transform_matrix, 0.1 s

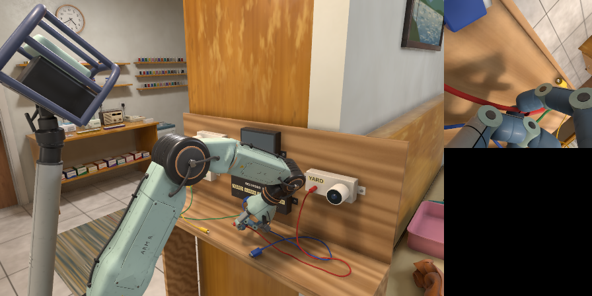R 464 23 886, -15 55 -82, -23 79 57, 15, tips 0 29 101, 9 2 131, -8 1 131. Base. Camera -190 -503 1393, 71 66 -27, 68 -74 -3
matrix: -0.963 -0.225 -0.147 0.464 -0.269 0.788 0.554 0.023 -0.009 0.573 -0.820 0.886; gripper: 0.015; thumb: 0.000 0.029 0.101; index: 0.009 0.002 0.131; middle: -0.008 0.001 0.131
base: 0.000 0.000 0.000

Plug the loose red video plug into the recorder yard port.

matrix: -0.992 -0.109 -0.060 0.471 -0.123 0.806 0.579 0.033 -0.015 0.582 -0.813 0.910; gripper: 0.000; thumb: 0.000 0.028 0.101; index: -0.001 0.001 0.125; middle: 0.001 0.001 0.125
